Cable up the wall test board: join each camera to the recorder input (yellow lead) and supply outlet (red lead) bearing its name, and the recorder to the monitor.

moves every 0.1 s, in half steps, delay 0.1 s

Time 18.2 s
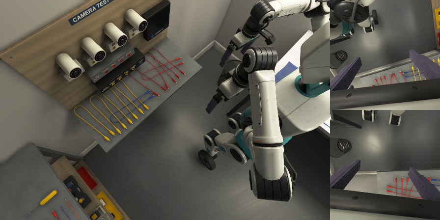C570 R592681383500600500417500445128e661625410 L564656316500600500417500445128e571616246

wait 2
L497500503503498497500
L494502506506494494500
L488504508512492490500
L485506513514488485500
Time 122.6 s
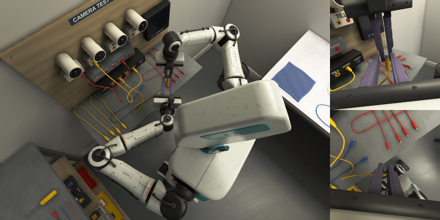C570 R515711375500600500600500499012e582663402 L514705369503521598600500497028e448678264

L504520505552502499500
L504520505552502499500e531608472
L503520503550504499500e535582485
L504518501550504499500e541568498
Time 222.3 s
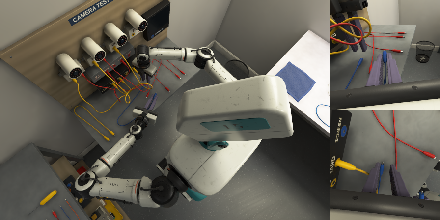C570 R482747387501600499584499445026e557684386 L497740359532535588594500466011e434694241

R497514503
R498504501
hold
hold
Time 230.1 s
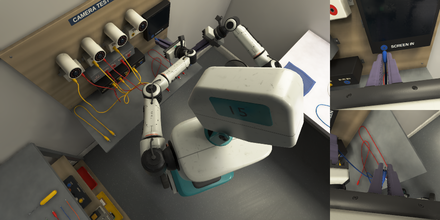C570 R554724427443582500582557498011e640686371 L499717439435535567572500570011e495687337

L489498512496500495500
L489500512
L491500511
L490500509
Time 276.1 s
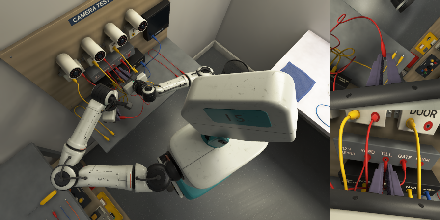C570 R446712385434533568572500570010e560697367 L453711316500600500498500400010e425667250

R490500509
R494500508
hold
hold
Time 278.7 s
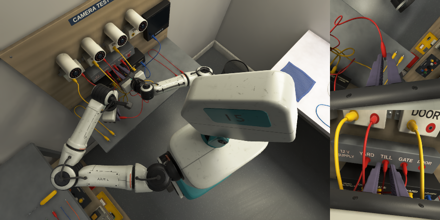C570 R444712387434533567572500570024e559696367 L453711316500600500498500400010e425667250

R506500494
R521498479
R535494464
R547490454500498500500
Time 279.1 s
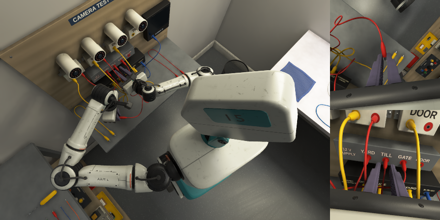C570 R447712384434534567572500570024e560697367 L453711316500600500498500400010e425667250

R556486445500492500500
R565482434500486500500
R572480428500480500500
R575480425500472500500
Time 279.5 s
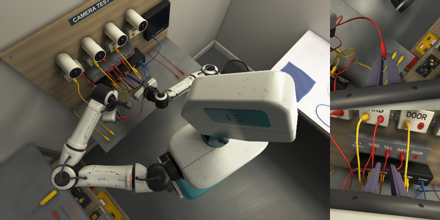C570 R458709372430533563567500574024e567699371 L453711316500600500498500400010e425667250

R570482420500464500504
R560480410500458500500
R536480399499456498500e539496517
R502480391499458498500
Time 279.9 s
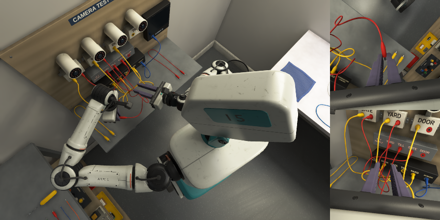C570 R474704352415533540543501590028e581698378 L453711316500600500498500400010e425667250

R477482386499460498500
R467480387500462500500
R463486394500466500500
R463494407499470498500
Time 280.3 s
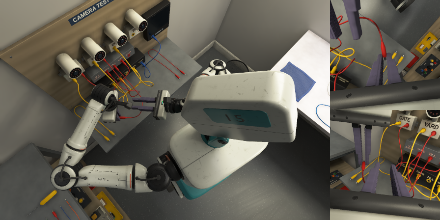C570 R469700328407534514515500599028e577696378 L453711316500600500498500400010e425667251

R464506431499478498500
R470518463498488501500
R479522487
R491512499500498500500
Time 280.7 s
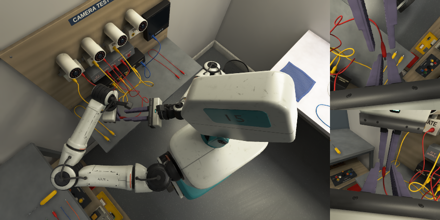C570 R462702315406534502502501600028e569695374 L453711316500600500498500400010e425667251

hold
hold
R496512501
R490526503499498498500
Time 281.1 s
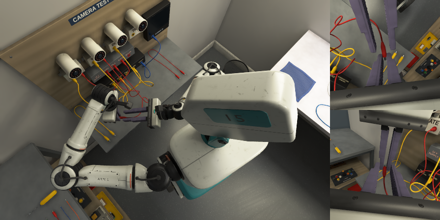C570 R461703315406534501501501600028e569696374 L453711316500600500498500400010e425667251

R488530502499498496500
R488526502
R491520499501500498500
R494514500
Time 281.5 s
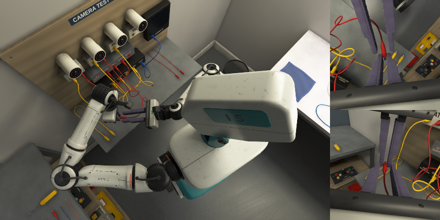C570 R459709316407536500501501600028e569698373 L453711316500600500498500400010e425667251

R496506501
R498502501500498500472
hold
hold
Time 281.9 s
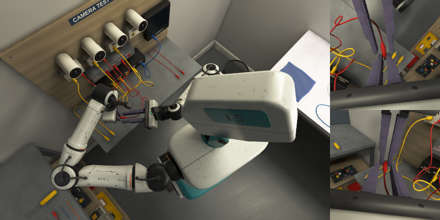C570 R458711316407537500500500600028e569698373 L453711316500600500498500400010e425667251

hold
hold
hold
R500500500
hold
hold
L500500500500500500516
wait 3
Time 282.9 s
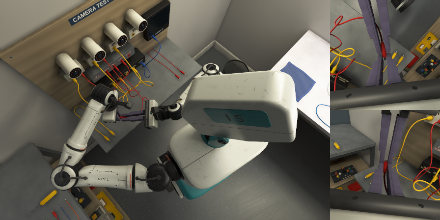C570 R458711316407537500500500600010e569698373 L453711316500600500498500400010e425667251

hold
hold
L496492499
L487480498
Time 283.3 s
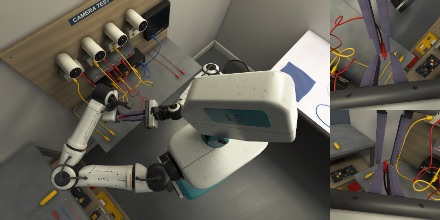C570 R458711316407537500500500600010e569698373 L453711316500600500498500400026e425667251

L494466494e502474493
Re501508496 L514458485e504464493
R505494509500504500500 L530460480e505464494
R514482525498508501500 L530468480e505470496
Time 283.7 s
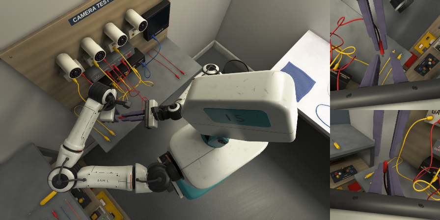C570 R458711316407537500500500600010e569699373 L454704314500600500498500400026e425662249

R527470546500514500500 L521480487
R538458568500520500500 L509492495
R544452583500524500500
R548454594500526500500
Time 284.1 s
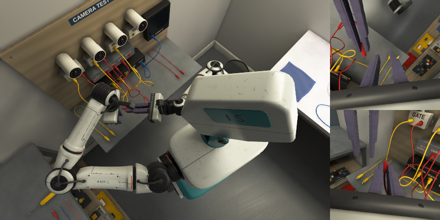C570 R465703327408536511512501599010e573696376 L458700311500600500498500400026e426658249

R548458602502528501500
R547466607502528499500
R544472610500528500500
R542480610500528500500e555492516
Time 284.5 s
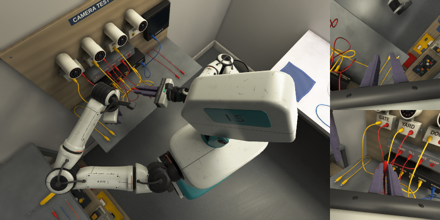C570 R476695350412536529531500595010e584690382 L458700311500600500498500400026e426658249

R543484612501528502500
R543488612501528502500
R543488612502528499500
R543486612502528499500
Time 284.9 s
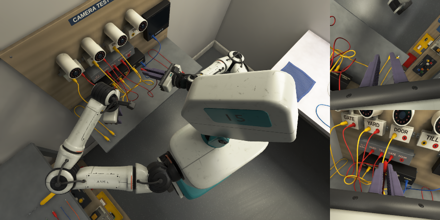C570 R485691374419536547550501586010e597689385 L458700312500600500498500400026e426658249

R539488614500526500500
R531488616500526500500
R515490610500522500500
R495492600500516500500
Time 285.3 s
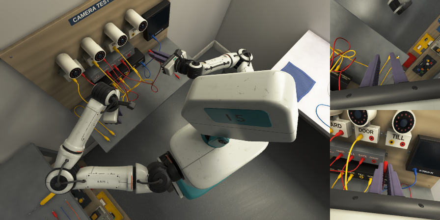C570 R493689399430536562566500575010e606686386 L458700311500600500498500400026e426658249

R476494587501512502500
R460496575
R454498562502502499500
R460500546
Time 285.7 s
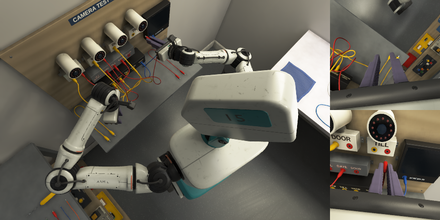C570 R487688418434536567571501570010e604684386 L458700311500600500498500400026e426658249

R472500525
R488500508
hold
hold
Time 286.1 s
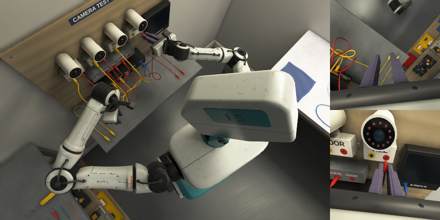C570 R483688423434535567571500570010e599683386 L458700311500600500498500400026e426658249

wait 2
R495500506
R490500514501502502500
R488498514
R491500511
